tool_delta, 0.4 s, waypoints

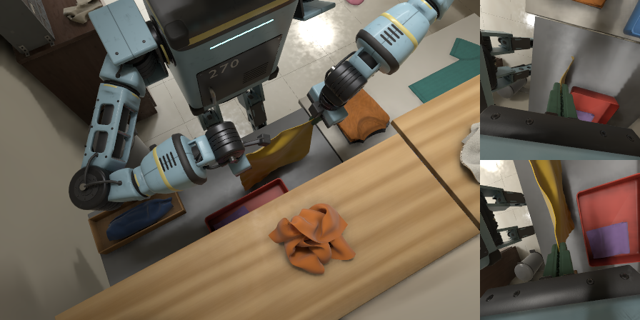R -49 778 315, 8 98 20, 46 15 -88, 2. L 176 780 437, -16 98 9, 46 15 -88, 2. Base. Camera 1045, -5 93 37, 100 6 0

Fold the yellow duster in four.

R495477530506500501501 L503477530508500499501 B500500500
